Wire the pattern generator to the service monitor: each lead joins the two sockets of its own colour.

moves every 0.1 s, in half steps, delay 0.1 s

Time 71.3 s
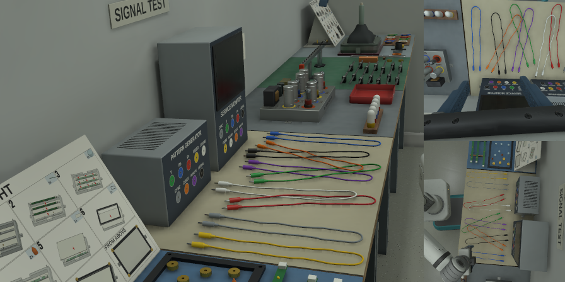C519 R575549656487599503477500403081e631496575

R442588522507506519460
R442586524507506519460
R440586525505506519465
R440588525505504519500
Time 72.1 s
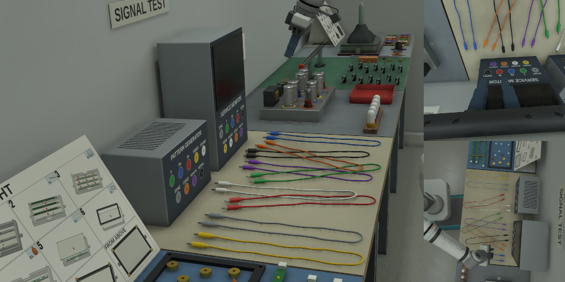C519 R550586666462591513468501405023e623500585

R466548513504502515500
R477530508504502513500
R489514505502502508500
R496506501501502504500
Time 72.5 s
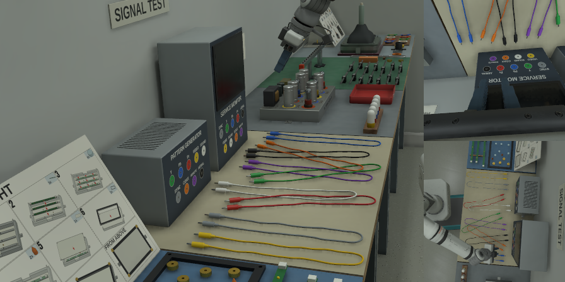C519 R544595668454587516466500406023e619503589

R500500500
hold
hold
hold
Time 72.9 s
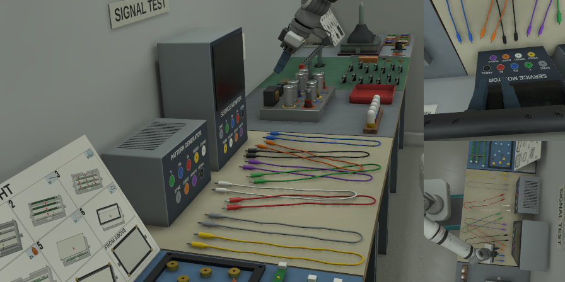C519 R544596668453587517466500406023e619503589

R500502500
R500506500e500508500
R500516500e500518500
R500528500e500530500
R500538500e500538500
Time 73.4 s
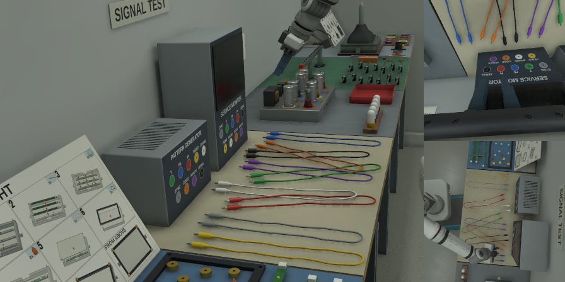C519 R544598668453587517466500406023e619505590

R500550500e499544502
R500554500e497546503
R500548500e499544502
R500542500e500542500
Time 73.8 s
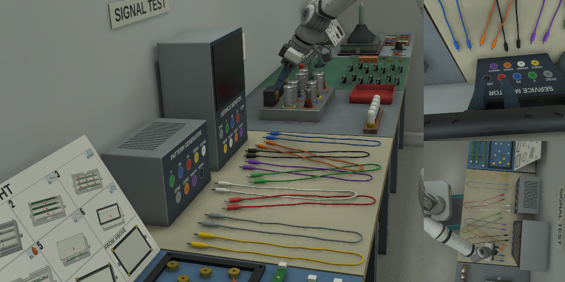C519 R544609668453587517466500406023e619514590

R502540499e500542500
R502542499e500542500
R500540500e500542500
R500540500e500542500
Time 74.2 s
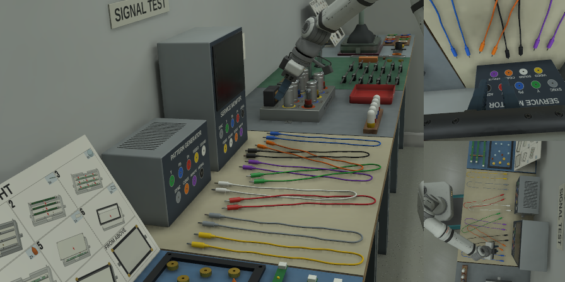C519 R544618668453587517466500406023e619523590

R500542500e500542500
R500540500e500542500
R500540500e500542500
R500542500e500542500
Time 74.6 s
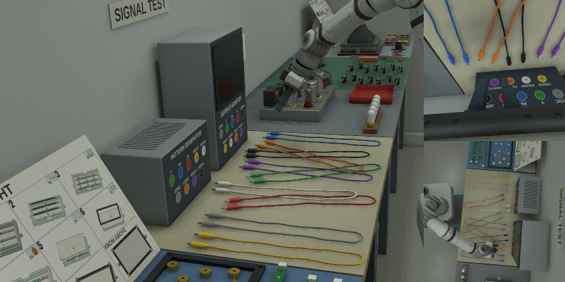C519 R544626668453587517466500406023e619532590

R500542500e500542500
R500540500e500542500
R500540500e499542498
R500542500e500542500
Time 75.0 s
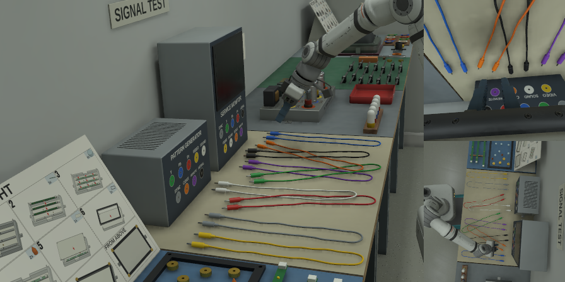C519 R544635668453587517466500406023e619541590

R500540500e499542498
R500530500e503540495
R502516499e503526495
hold
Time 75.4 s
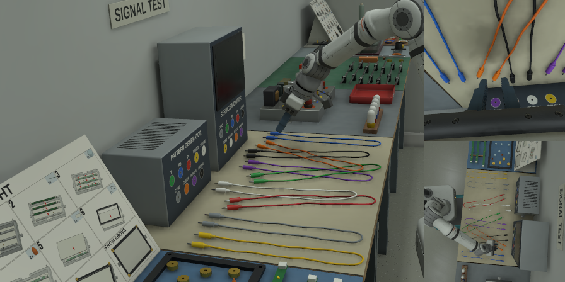C519 R544643668453587517466500406023e619550590

R500500500
hold
hold
hold
R492504502500510500500
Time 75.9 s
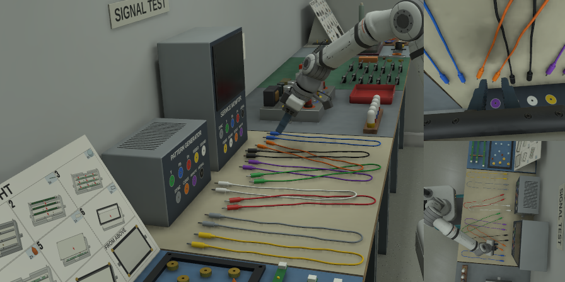C519 R544643668453587517466500406023e619551589

R483508505500520500500
R467516509500528500500
R456522514500532500500
R450528516500532500500
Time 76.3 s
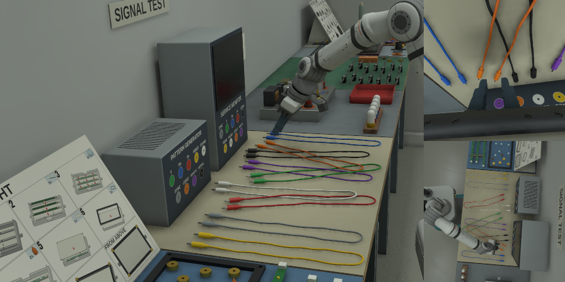C519 R540645669455587523454500411023e617551590

R452526515500530500500
R464518512500524500500
R477512508500516500500
R491504505502508501500
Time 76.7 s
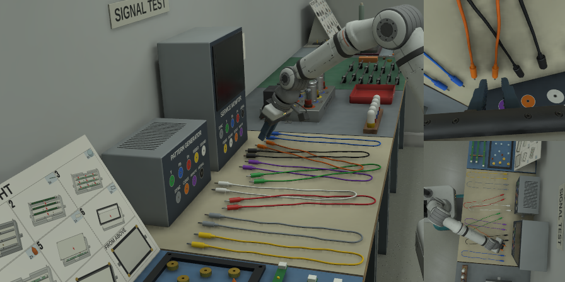C519 R531650672462587531437500423023e609556592

hold
R499500498500500500500
hold
hold
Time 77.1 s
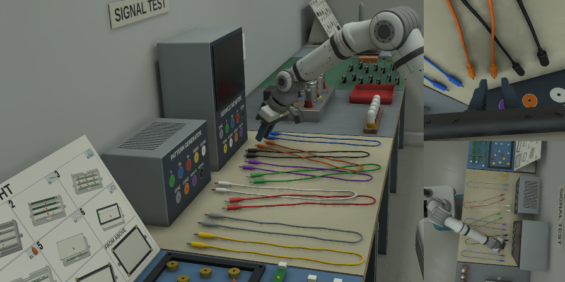C519 R529650673462586534434500425023e608556593

R500506500
R501514502500502500500
R501524502
R500530500
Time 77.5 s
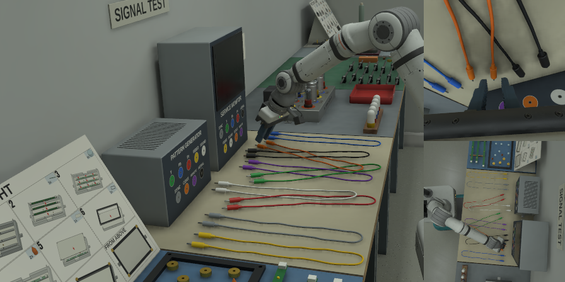C519 R529652673463587533434500425023e607557593

R500526500
R500518500
hold
hold
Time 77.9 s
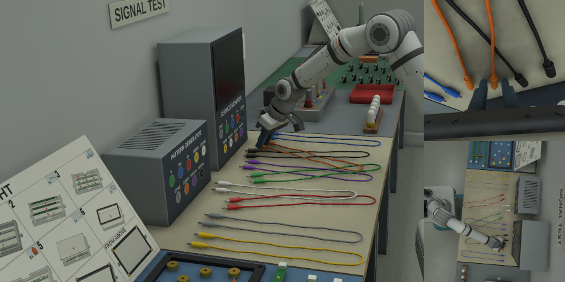C519 R529657673463587534433500426023e606558595

R500500500
R500500500500500500477
hold
hold
hold
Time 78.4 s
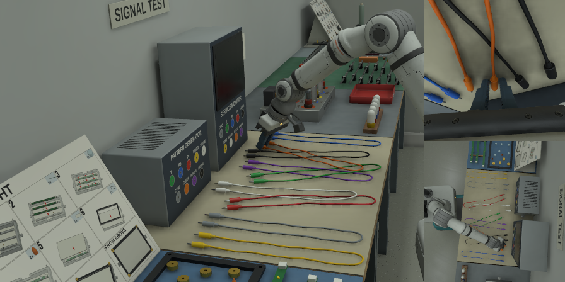C519 R529657673463587534433500426013e605558595

hold
hold
hold
hold
R500492500500498500500
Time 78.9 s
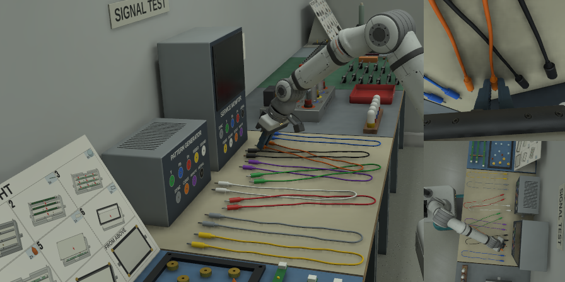C519 R529657673463587534433500426011e605558595

R500482500500492500500
R497468497501482502500
R492460492501474504500
R480462481501468504500
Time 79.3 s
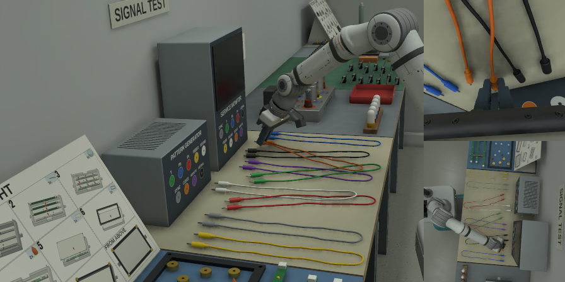C519 R529653673459586530440500420011e607557594

R469470471501466502500
R460480468502468501500
R458486470502472501500
R468494482501484502500
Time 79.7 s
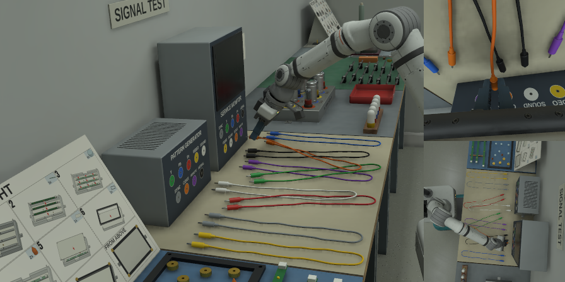C519 R522647667452585521460500408011e608556593

R478498496
R490500501
hold
hold
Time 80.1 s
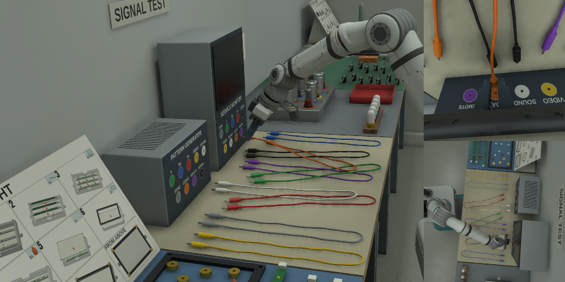C519 R518647666451585519465500406011e606557593

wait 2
R496500501
R490500503
R487500504
R487498506
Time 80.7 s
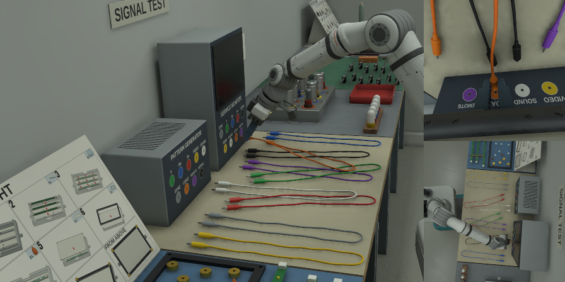C519 R517647666451585519464500407011e605558594

R487500506
R483500507
R481500505
R481500507
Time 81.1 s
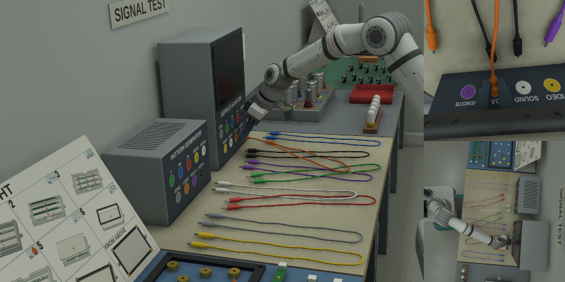C519 R514647667451585519464500407011e603559595

R481500505
R479500508
R483500505
hold
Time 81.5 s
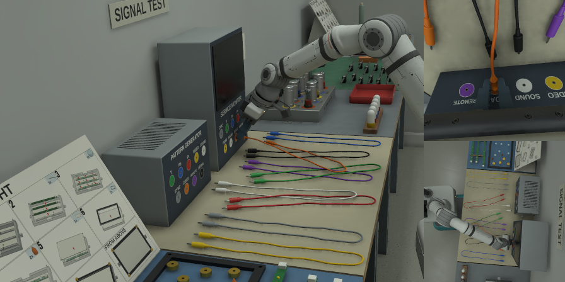C519 R512647668452586518465500406011e601561596

R492500502
R500500500
R501500498
hold
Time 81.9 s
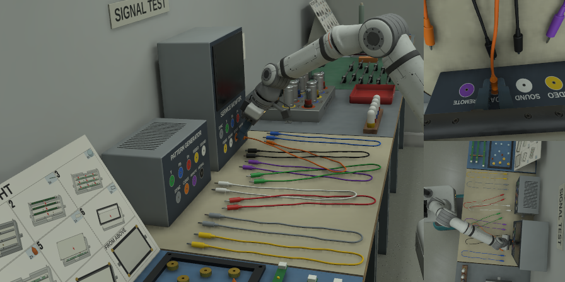C519 R512647668451585519464500407011e602560596

hold
R501500498500500500512
hold
hold
hold
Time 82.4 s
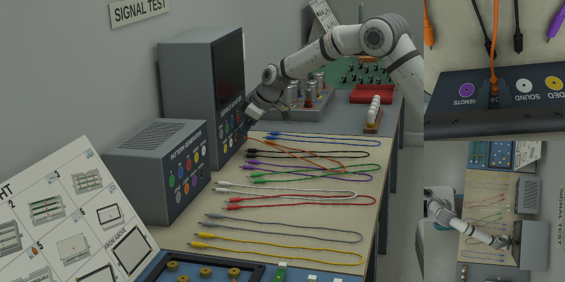C519 R513647667451585519464500407015e602560595

hold
hold
R506492498
R511484495
R517472487
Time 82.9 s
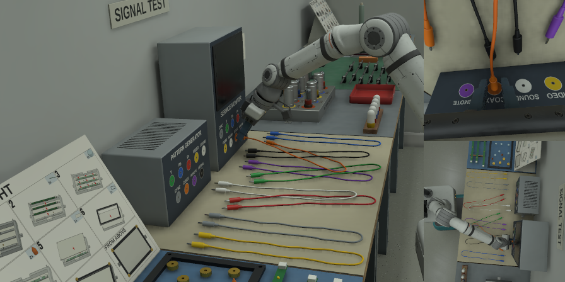C519 R513646667451585519464500407023e603560595

R520468474
R519478455499502498500
R516494439497502497500
R515516427497502497500
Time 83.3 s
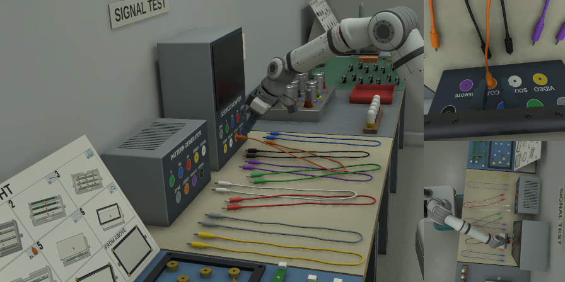C519 R517641662451585519464500407023e607555590

R514532422499502498500
R511540428499504498500
R509536442
R506526461498502499500
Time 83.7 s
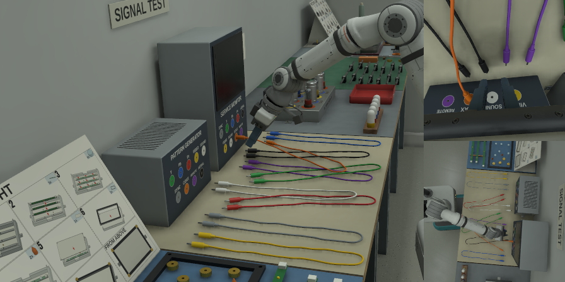C519 R520646646453586520462500408023e610551582

R504514476
R501508489499500498500
R501502496
hold
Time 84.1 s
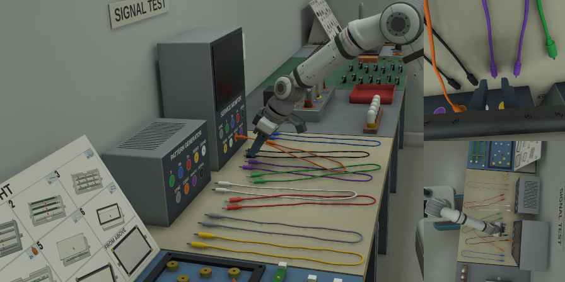C519 R521650640454587520461500408023e610550580

hold
R501506502
R501514502
R500524500
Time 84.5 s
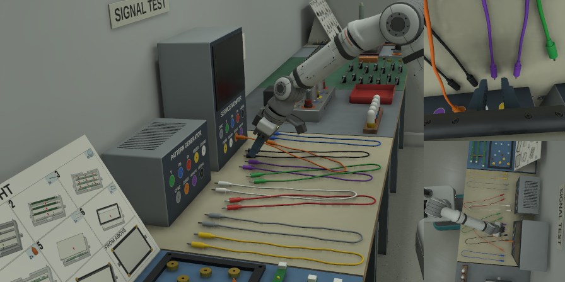C519 R521651640454587519461500408023e610550580

R500528500
R500524500
R500516500
R500508500
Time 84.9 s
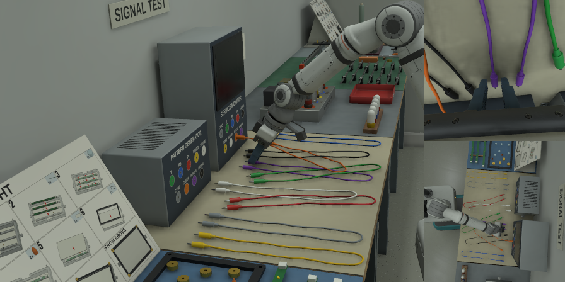C519 R521656640454587519461500408023e608552582

R500504500
hold
R500500500500500500477
hold
hold
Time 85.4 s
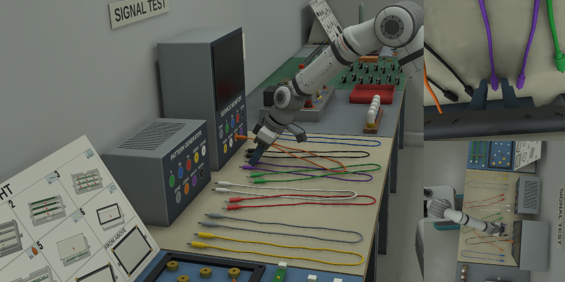C519 R521657640454587519461500408023e607552582

hold
hold
hold
hold
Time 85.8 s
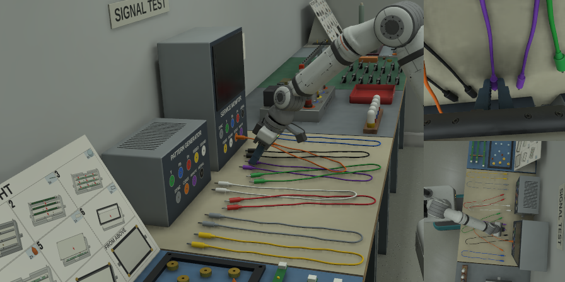C519 R521657640454587519461500408011e607552582

hold
R502488499
R502476501
R503458512500498500500
R503446526
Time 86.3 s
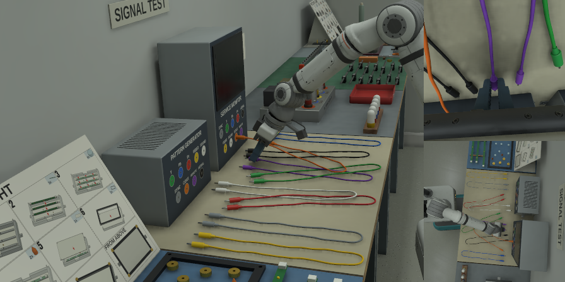C519 R521654641454587519461500408011e608551581

R506440550500496500500
R508444575501496502500
R510460595501496502500
R511474601500494500500
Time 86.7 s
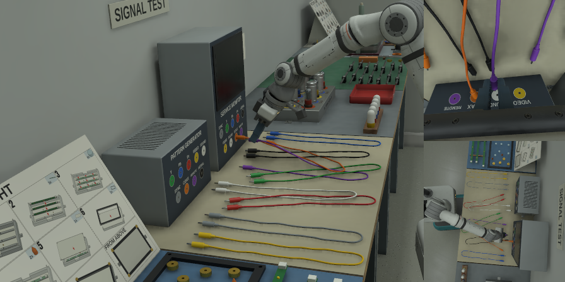C519 R522642653453586518464500407011e611551583

R512494596
R509510587501496502500
R505524565
R500532546502498499500
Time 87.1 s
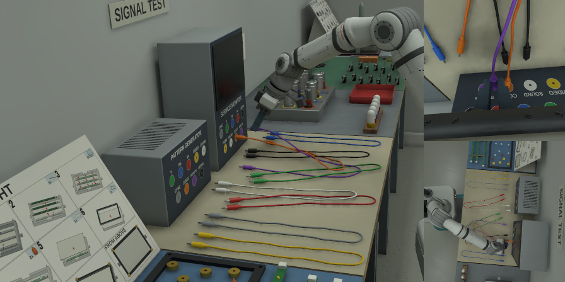C519 R524642672452586516467499406011e609557595

R493524527
R488514516
R491506505
hold
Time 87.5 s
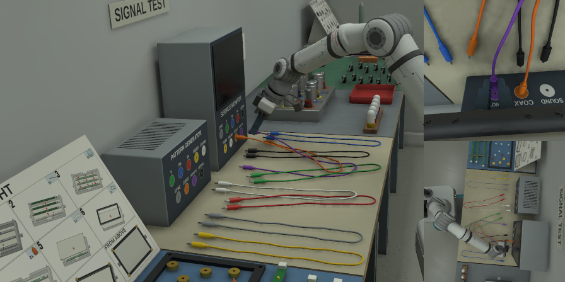C519 R523647678453586516468500405011e606561601

hold
hold
hold
hold
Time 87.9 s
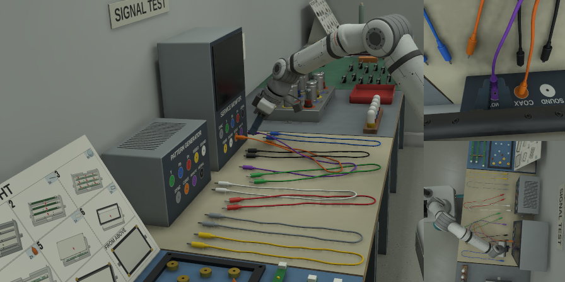C519 R523647678452586516468500405011e605562601

hold
R495498504
R489498505
R487500506
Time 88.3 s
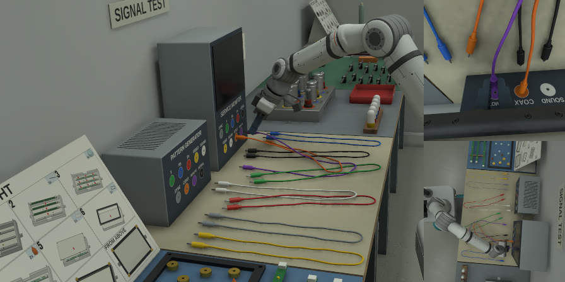C519 R522646678452586516468500405011e605562601

R487500504
R485498506
R483500507
R481500507
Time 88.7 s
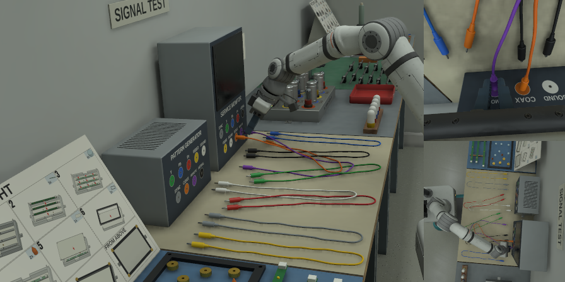C519 R519646679453587516468500405011e603564602

R479500508
R479500508
R475500509
hold
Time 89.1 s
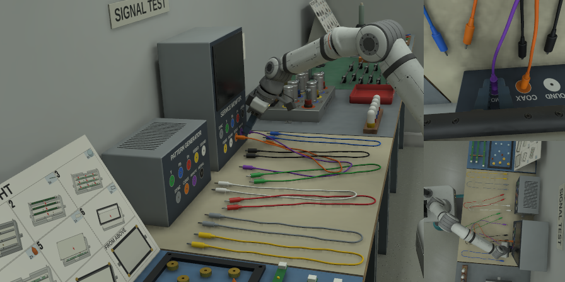C519 R517646680454587515468500405011e602565603

hold
R492500502
R500500500
hold
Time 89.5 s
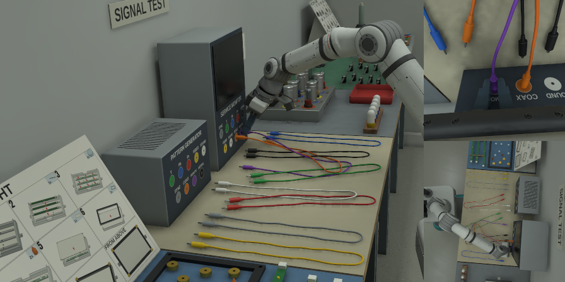C519 R517646680453587516468500405011e601566603

hold
R500500500501500502512
hold
hold
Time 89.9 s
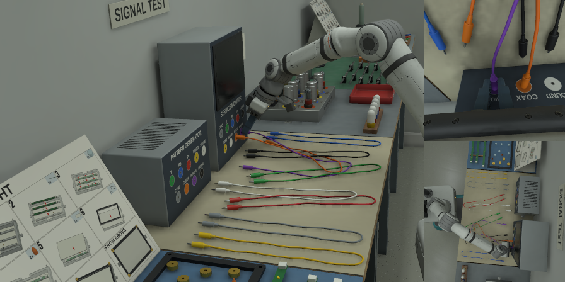C519 R517647680452586517467500405011e602565603

hold
hold
hold
R507490496
R512480490500498500500
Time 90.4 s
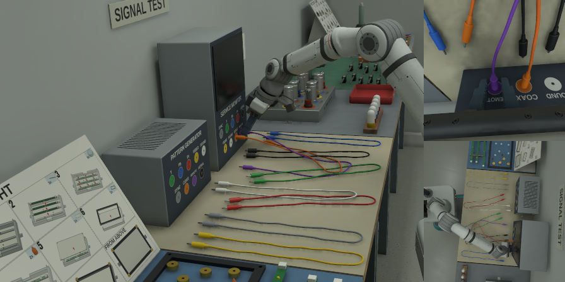C519 R517647680452586517467500405023e602565603

R515470473500494500500
R516472452499492498500
R512478424499488498500
R506490403500482500500
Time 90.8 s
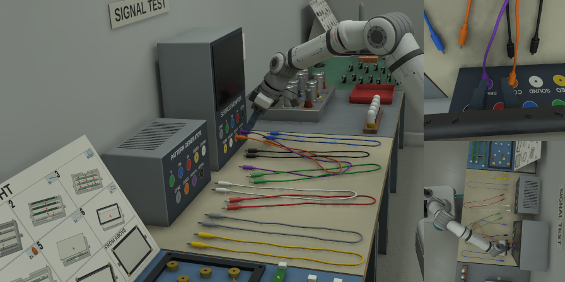C519 R520641672452586515472500404023e606560598

R501504390500478500500
R500510388500478500500
R500518388498478499500
R500524388498478499500
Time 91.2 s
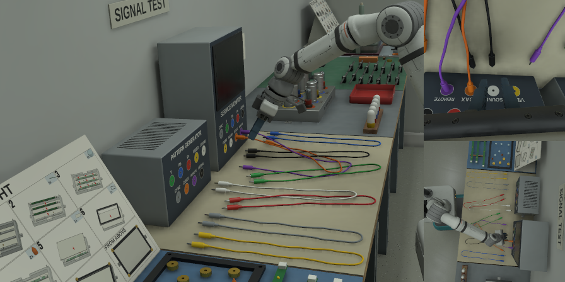C519 R521642649450586507486501401023e610553587

R498528388500478500500
R499528392500480500500
R500524402499484498500
R500520419498488499500
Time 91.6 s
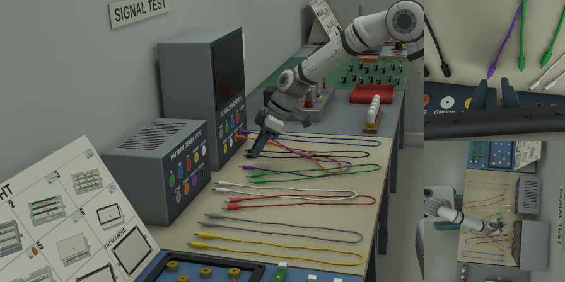C519 R521648626450587500501500400023e613549578

R499514442
R501510465
R500504484500498500500
hold
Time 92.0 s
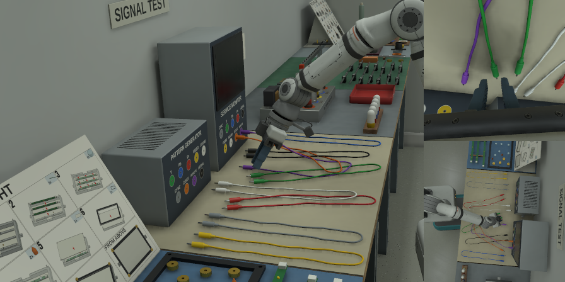C519 R521650615450587497505500400023e614547574

hold
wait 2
R500506500
R500512500
R500524500
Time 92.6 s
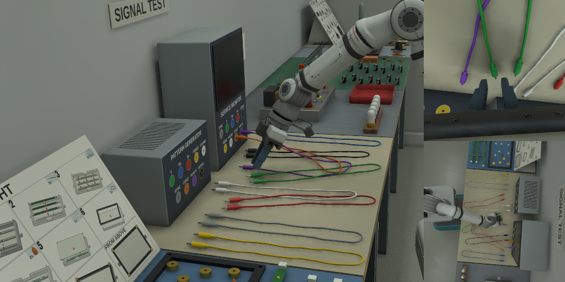C519 R521651615450587497506500400023e614547573

R500530500
R500528500500502500500
R500518500
R500508500
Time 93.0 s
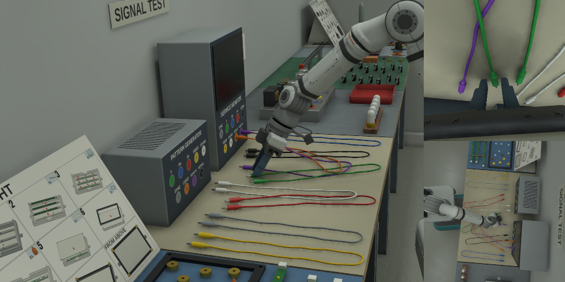C519 R521656615450587497505500400023e611549575

hold
hold
R500500500500500500477
hold
hold
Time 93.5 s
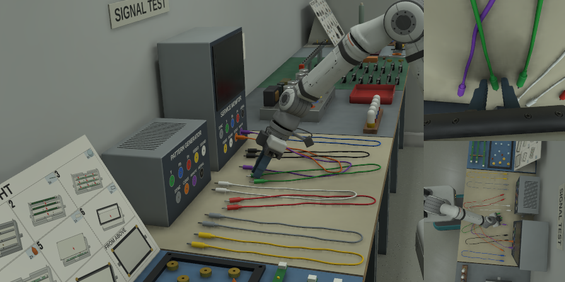C519 R521657615450587497505500400023e611549575

hold
hold
hold
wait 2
R500488500
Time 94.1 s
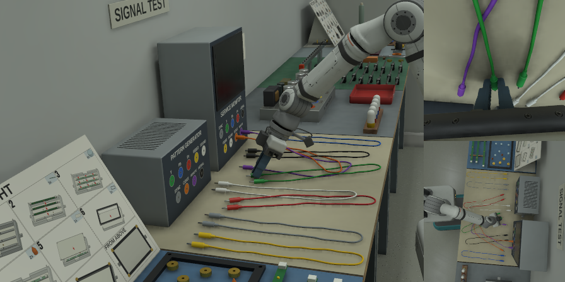C519 R521657615450587497505500400011e611549575

R499474502500504500500
R498458515500510500500
R494446531501516502500
R489440557501522502500
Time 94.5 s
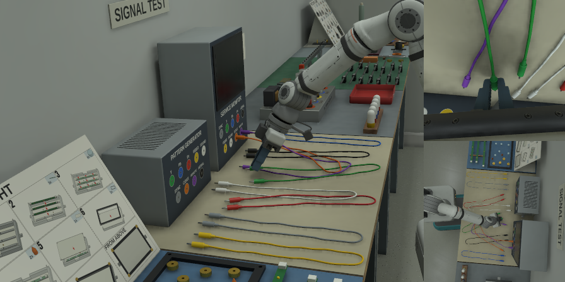C519 R520651617450587500500500400011e613548574

R484442579501528502500
R481446590499532502500
R480448593501532502500
R479456583501528502500
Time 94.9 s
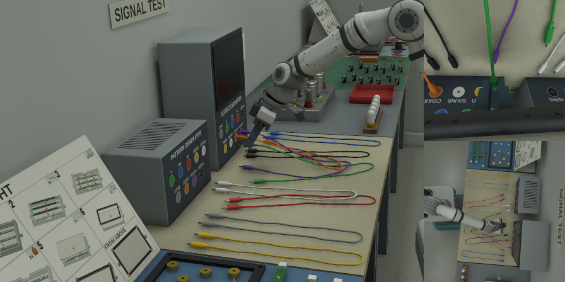C519 R517639634450586510480499402011e613548576

R480466570501522502500
R480480547501512502500
R482490526
R490498509502502499500
